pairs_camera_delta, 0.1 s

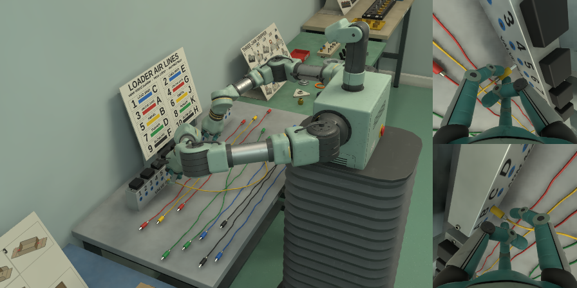R -43 -5 2067, -27 70 66, 83 51 -20, 28, tips 0 28 102, 17 9 146, -17 9 147. L -172 134 1863, -31 68 67, -82 -54 17, 19, tips 0 -28 99, 11 -3 144, -12 -4 144. Base. Camera 1160, -5 -84 -54

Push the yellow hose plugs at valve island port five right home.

R: position x=+0 y=+0 z=+0 rotation rx=+0.0 ry=-0.1 rz=+0.1 grip=-1 thumb thumb_x=+0 thumb_y=+0 thumb_z=+0 index index_x=+0 index_y=+0 index_z=-1 middle middle_x=+0 middle_y=+0 middle_z=+0 | L: position x=-7 y=-2 z=+3 grip=-15 thumb thumb_x=+0 thumb_y=+0 thumb_z=+1 index index_x=-16 index_y=+1 index_z=-8 middle middle_x=+16 middle_y=+1 middle_z=-8 | base forward=+0 left=+0 turn_left=+0.0
